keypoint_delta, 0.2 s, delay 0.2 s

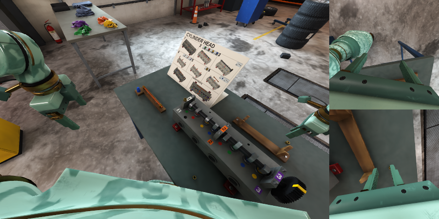R 563 448 203, -1 100 0, 84 1 54, 34. L -298 313 214, 0 100 0, -19 0 98, 92. Base. Camera 530, 0 80 59, 100 0 0

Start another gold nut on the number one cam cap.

R532535492504501498501500503 L500500500 B500500500
